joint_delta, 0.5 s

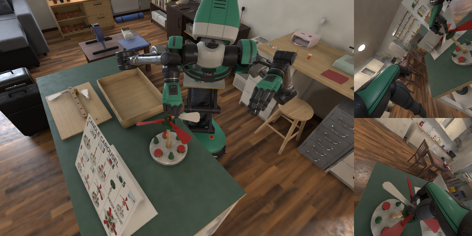R joints 119 53 -77 105 79 -85 41, 566 -174 255, 3 -3 -100, 98 18 2, 0, tips 17 38 124, 16 57 125, 6 45 62, -11 43 56, -22 42 51. L joints 78 38 -20 114 64 -90 1, 556 149 310, 42 -6 -90, -65 67 -35, 96, tips 15 12 123, 21 -106 124, 4 -106 125, -13 -107 122, -28 -104 102. Torso joints 153. Base. Camera 1109 -154 834, -67 -2 -74, -5 100 2

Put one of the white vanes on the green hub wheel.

R468519522480560545382500t501516494i503483493m500500500r500500500l501499500 Li500500500m500500500 B500500500
